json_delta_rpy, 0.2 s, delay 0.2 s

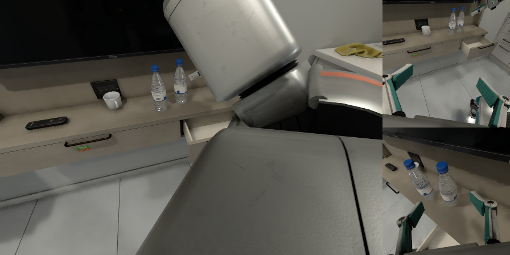R 470 -667 947, 81 1 -59, 0 -100 0, 110. L 461 71 973, 27 -84 -47, -96 -24 -13, 144. Camera 179 -72 1243, 35 -63 -69, -88 -48 0

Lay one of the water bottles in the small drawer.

{"left": {"position": {"x": -0.1, "y": 0.6, "z": -0.1}}}
